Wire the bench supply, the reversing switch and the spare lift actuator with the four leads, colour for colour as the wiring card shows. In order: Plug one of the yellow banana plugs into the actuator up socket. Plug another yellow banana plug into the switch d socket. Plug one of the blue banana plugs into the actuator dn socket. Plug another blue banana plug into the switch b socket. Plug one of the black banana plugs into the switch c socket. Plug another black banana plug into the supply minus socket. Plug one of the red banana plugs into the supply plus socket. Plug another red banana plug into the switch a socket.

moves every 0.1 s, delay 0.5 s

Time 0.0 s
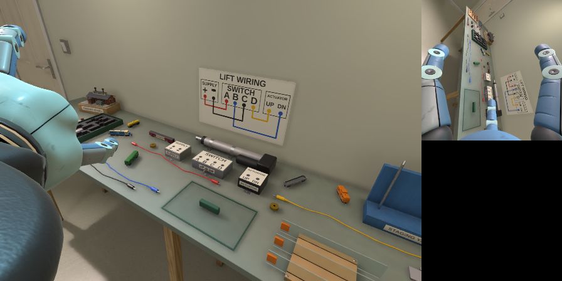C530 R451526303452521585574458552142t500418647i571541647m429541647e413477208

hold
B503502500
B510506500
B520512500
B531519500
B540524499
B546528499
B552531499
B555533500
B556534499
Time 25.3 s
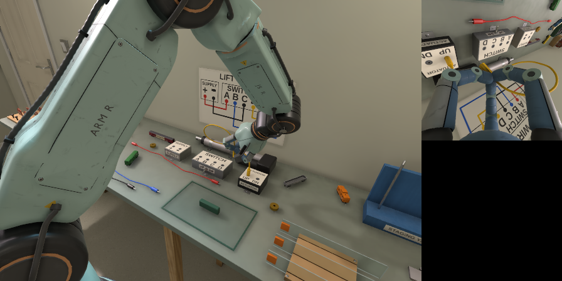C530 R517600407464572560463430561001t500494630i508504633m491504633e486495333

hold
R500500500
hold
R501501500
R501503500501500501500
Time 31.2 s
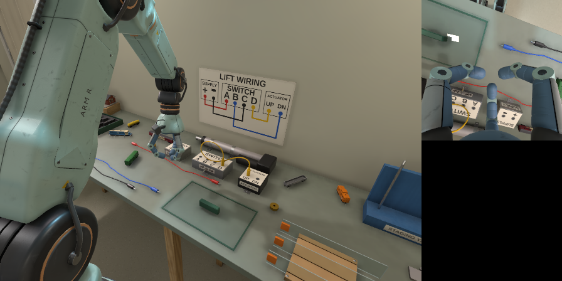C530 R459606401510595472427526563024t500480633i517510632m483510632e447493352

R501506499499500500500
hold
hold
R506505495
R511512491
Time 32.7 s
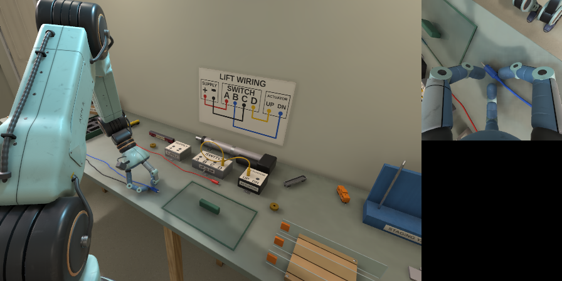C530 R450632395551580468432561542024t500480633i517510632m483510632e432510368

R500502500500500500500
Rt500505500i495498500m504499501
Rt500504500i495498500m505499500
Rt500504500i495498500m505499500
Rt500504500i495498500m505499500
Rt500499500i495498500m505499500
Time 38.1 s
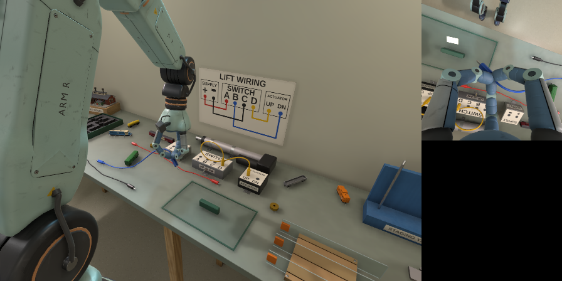C530 R477593386482597484433499574001t500494630i509504633m491504633e461482330

R557514504526511502500
R555517507523509498500
R554521511518507496500
R549524515511504496500
R536525516506501497500
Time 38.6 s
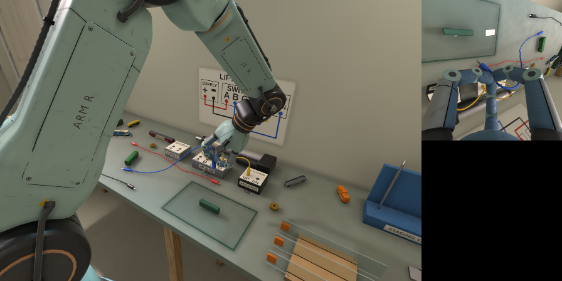C530 R509596387455583533461448576000t500495630i509504634m491504633e483490328

R522522516
R509513510
Rt500509494i482491484m517491485
Rt500507495i484492486m515492487
R498500501t500506496i485492488m514493488
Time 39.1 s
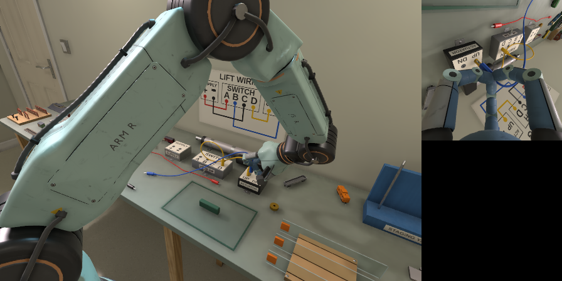C530 R538606394462567563468426559000t500495630i509504634m491504634e503507330

hold
hold
hold
hold
hold
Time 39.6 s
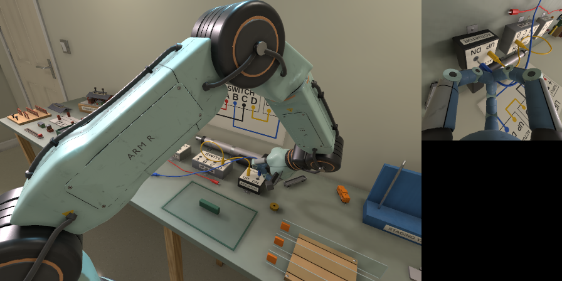C530 R541611397462567564467426558000t500495630i509504634m491504634e506510331

Rt500507496
hold
R500501501501500501500
R501503502502500502500
R502505502503500503500
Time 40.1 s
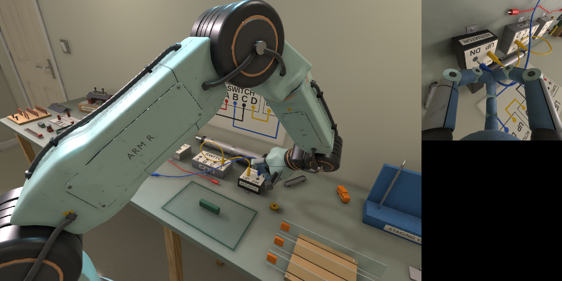C530 R541611398462567564467426559000t500494630i509504634m491504634e505510332

R502505502504500503500
R501504501503500502500
R500503502
R500503503
R501503504
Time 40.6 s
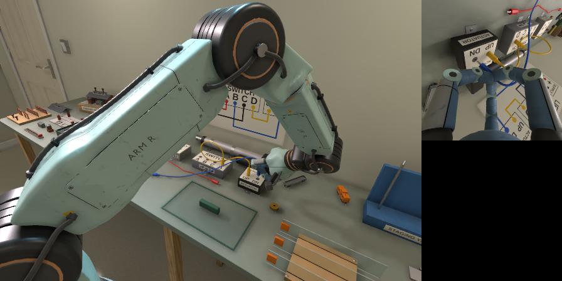C530 R541612398461566565468425558000t500495631i509504634m491504634e506511332

R501503503
R500502502
R500503501t500507495i484492486m515492487
R500504500t500508494i482491485m517491486
R499505499t500509493i481490483m518489484
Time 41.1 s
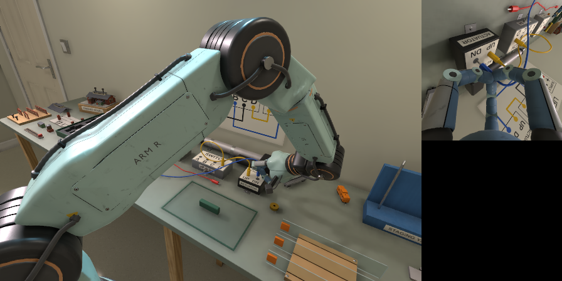C530 R541614399459562567471422555000t500495631i509504634m491504634e509515333

R499507500t500510493i480489482m519489483
R500509500
R499510501
R499511501
R499510502
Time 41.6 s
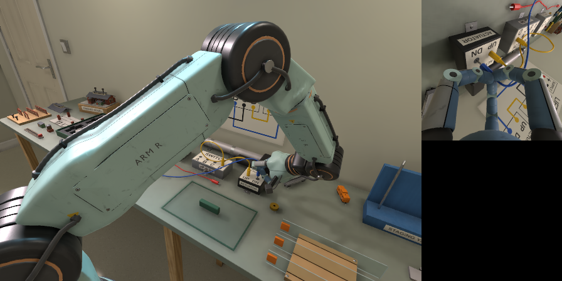C530 R542614400459562567471421554000t500495630i509504634m492505634e509516333

R499508501t500510492
R499506500m520488482
R499505500t500509493i480491483m518489485
R500505501t500508493i481492485m516490486
R500505501t500508493i482493486m515491488
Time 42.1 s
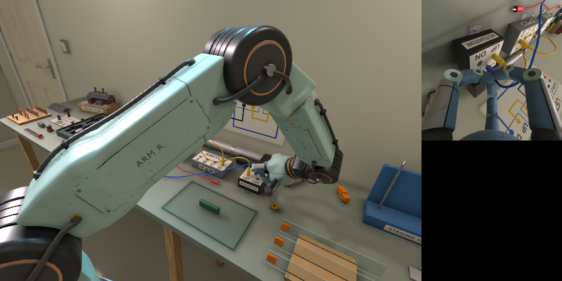C530 R542617400459562567471421554001t500496631i510504635m491505634e510517333

R500507501t500509492i481492484m516490486
R499509501t500510491i479491482m518489484
R499510501t500511490i477490480m519488482
R501501501t500511490
R500500501m520487482
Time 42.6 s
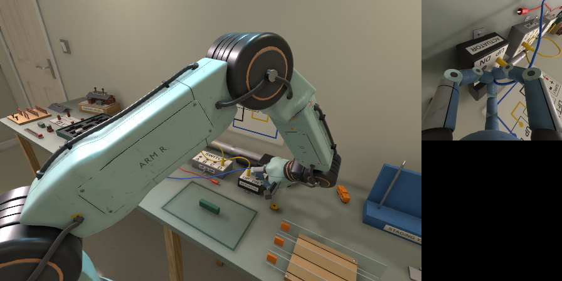C530 R542620400459562567471421554000t500495632i510503635m492505633e511519334

Ri477489480
hold
Rm518488483
hold
R499501501
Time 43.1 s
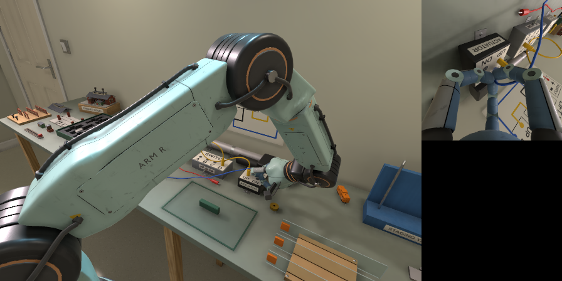C530 R542620400459562567470422555000t500496633i510503635m493506633e511519334

R499498501
R499495501
R499491500t500509492i481492485m515490487
R499489500t500508493i482493487m514491489
R500488500
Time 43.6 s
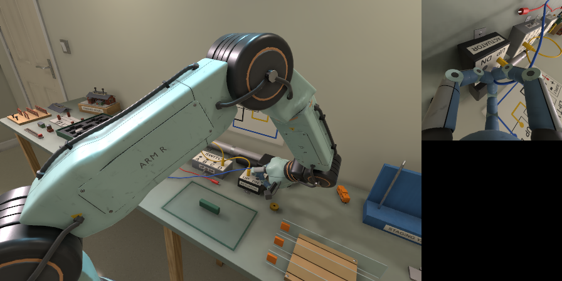C530 R542620400459562567471422555000t500496632i509502634m494505633e511519334

R500489500
R500492500
hold
hold
hold
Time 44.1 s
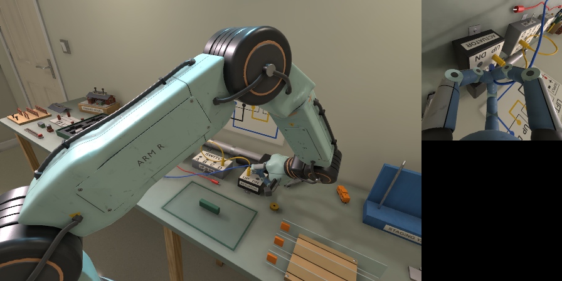C530 R541616400459562567471422555000t500495633i509501634m494504633e509516333

hold
R501500499
hold
hold
hold
R505490504498499495500
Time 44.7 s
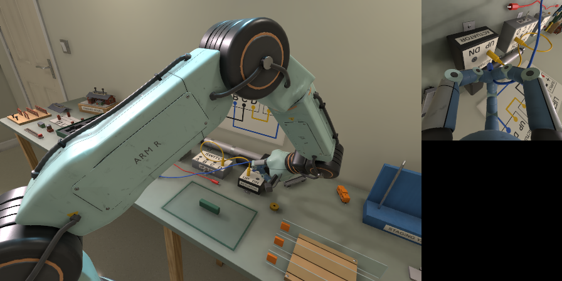C530 R541613400459562567471422555000t500495633i509501634m494504634e508515333

R509480507495497489500
R509477501491494480500
R506483492487492474500
R497490483485491471500t500510492i482493486m515491487
R489499478484491472500t500511491i480493484m516490485
R486504476482490472500t500512490i479492482m518489483
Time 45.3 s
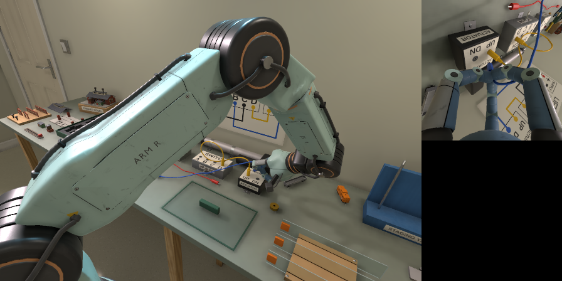C530 R543612401460564566468423555000t500495633i509501634m494504634e507514333

R485507477480489473500t500513489i478491481m518489482
R486507480481489477500
R487506483483490480500
R489506486485492483500
R491505489487494486500
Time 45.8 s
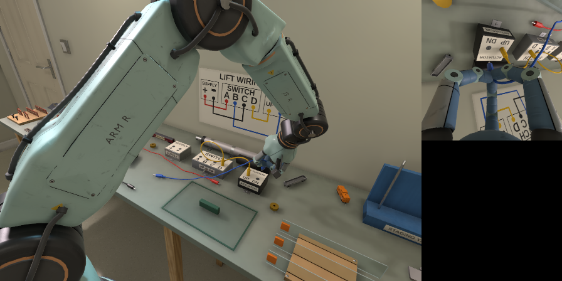C530 R544605393492590543429465561000t500495633i509501634m494504634e487494331

R491505489487494488500t500512490i480492483m517490484
R492505489488494489500t500509493i483494487m514492488
R492506489488495489500
R490507488486494489500
R487510484482493487500
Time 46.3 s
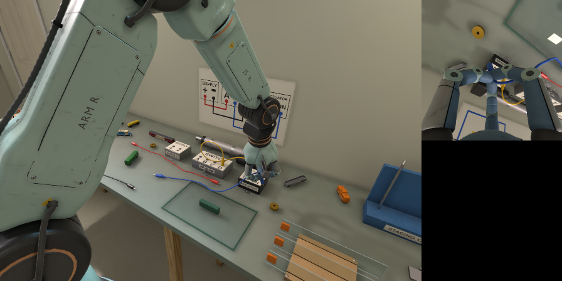C530 R539608384522596519414510551000t500495633i509501634m494504633e477488331

R485513481481493485500
R485515482485494488500
R485516484491496492500
R488518491
R490519498498500499500
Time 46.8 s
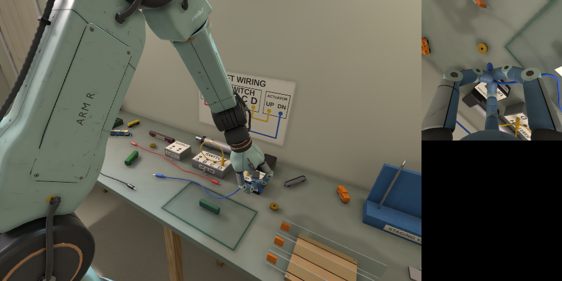C530 R535611377542591502415538536000t500495633i509501634m494504634e471487333

R492518502
R492517503
R494515501
R496513500
R499509500
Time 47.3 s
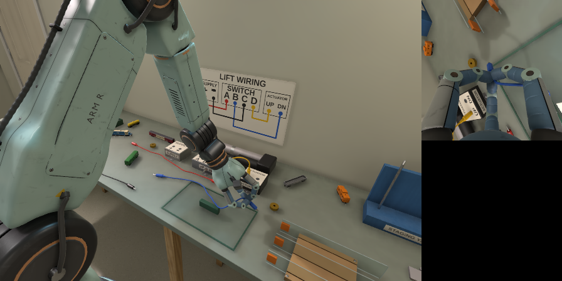C530 R527621368559580488422560518000t500495633i509501634m494504634e470493344

R500504501t500507495i485495490m511493491
Rt500504497i489497493m508494494
Rt500503498i491498495m506496496
hold
Ri490498494m506495494
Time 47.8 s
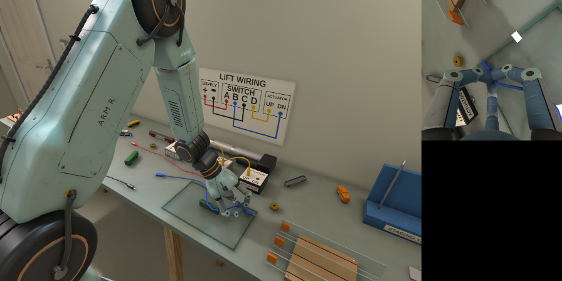C530 R524628369559580487422560517000t500495632i509502634m494504633e471497349

Rt500504497
Rt500500498i494500495m502498496
Rt500491500i503505498m495502498
Rt500486502i508508499m489505499
Rt500486503i509509500m489506500
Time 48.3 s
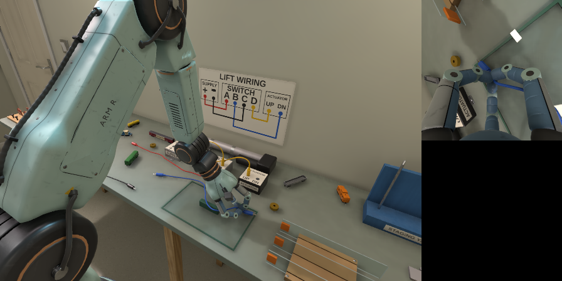C530 R523629369559580487422560517000t500495632i509501634m494504634e471498349

Rt500492500i507506500
Ri503502500m497502500
Rt500500499
hold
hold
hold
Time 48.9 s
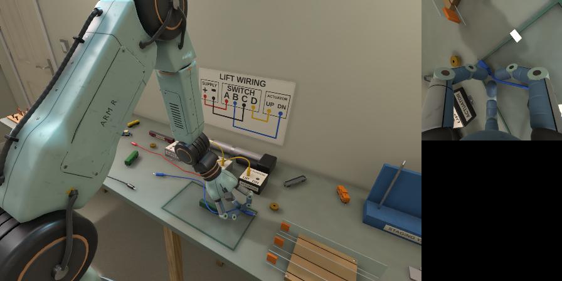C530 R524629369559580487422560517018t500482634i514508633m486508632e472498349

hold
hold
R502499496500492500500
R504498493500484500500
R505498491501481500500
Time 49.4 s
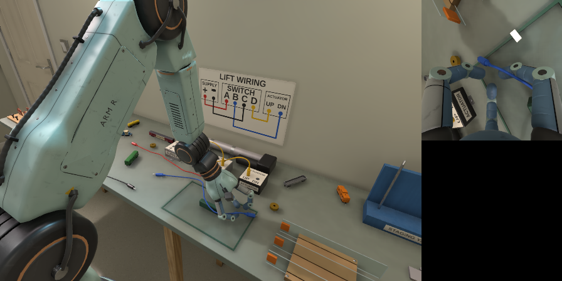C530 R524629369559580487422560517024t500480633i518510633m483510632e472498349

R504498492501481500500
R504498492500481500500
R504498493500482500500
R502499495500488500500
hold
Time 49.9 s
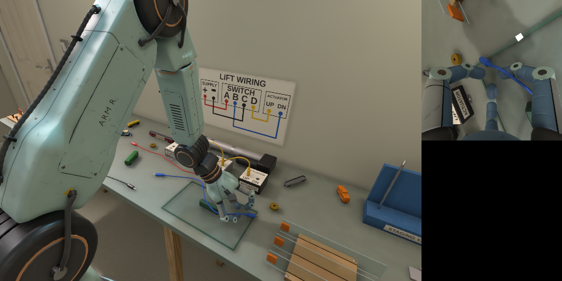C530 R525629368560580494421560508024t500480633i518510633m483510632e472496347

hold
hold
hold
Rt500499500i501501500m499501500
R498500499500498500500t500492500i507504500m493504500
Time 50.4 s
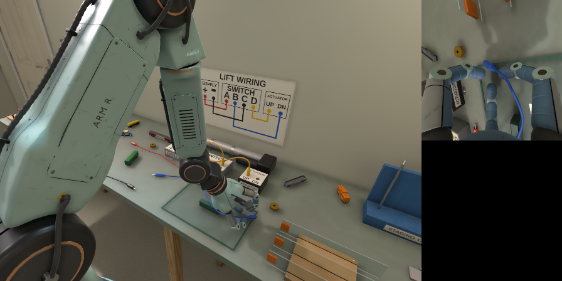C530 R527628364559580513422560483024t500480633i517510633m483510632e476493340

R496501498500496500500
R495501498500495500500
R495502498500495500500
R496501498500496500500
R496501498500496500500
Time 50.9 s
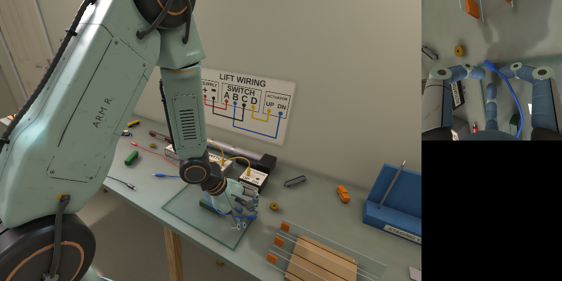C530 R527628365559580513422560483025t500479633i518510633m482510632e475493340

hold
hold
hold
R503500498498498502500
R506499497495495504500
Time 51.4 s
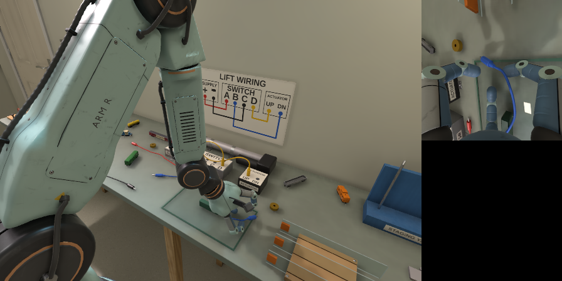C530 R524628364558580518424560476040t500472633i524514633m476514632e476493339

R507499496492493505500
R506500496490492505500t500506500i496497500m504498500
R506499497490492505500
R505499497490491506500t500506500i496498500m504498500
R505499498490491506500i495498500m504498500
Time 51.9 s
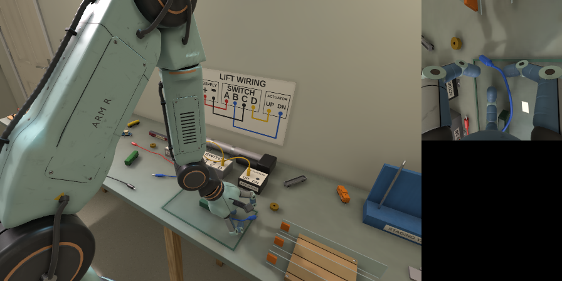C530 R524629363556581519424559473040t500472633i524514633m476514632e476492339

R504499499490491506500t500502500i496498500m504498500
R502499500491492506500t500502500m503498500
R501500500492493505500t500502499i496498498m504498498
R501500500493494504500t500501500i499499500m501499500
R501500500494495503500t500504498i494496497m506496497
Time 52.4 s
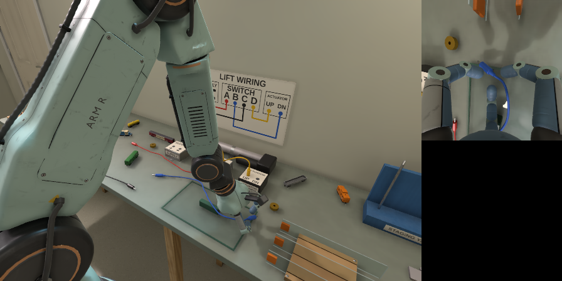C530 R527628361546588512425546453031t500478633i521512633m479512632e477490335

R500500500496496502500t500499500i500500501m499500501
Rt500500501i501501501m499501501
Rt500499501
Rm499501501
Rt500505500i496498500m504498500
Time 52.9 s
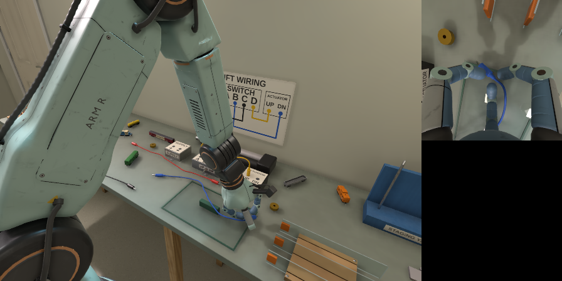C530 R529628361537593503429531437021t500481632i516509632m484509631e477491334

R501501501
Rt500505500i496497500m504497500
R501501501t500504500i496497500m504497500
Rt500504500i496497500m504498500
Rt500504500i496498500m504498500
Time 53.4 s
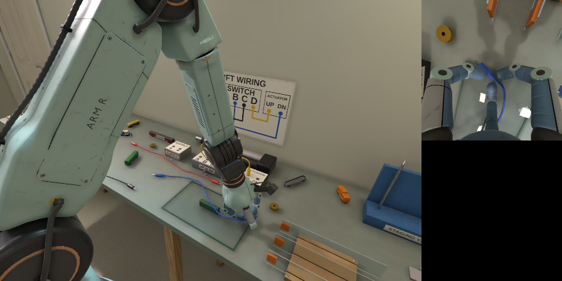C530 R529628361536593501431527433020t500482633i515509633m484509632e478491335

Rt500504500i495498500m504498500
Rt500502498i496498497m503498497
Rt500505495i490494490m510494491
R500500500t500509492i484491485m515491486
Rt500511493i482491485m517491486
